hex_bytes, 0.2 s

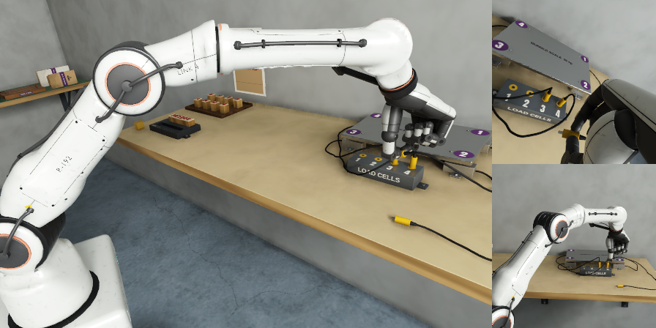R 318 358 678, -3 100 1, 86 2 50, 0, tips 25 50 154, 26 79 156, 9 62 92, -14 58 82, -31 58 74. Camera 475, -4 45 89, 100 9 0

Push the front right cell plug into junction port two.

96A8A969374F44C71CFFF8018128008007F280B80080C7EB7F78137FA7FE8047F3
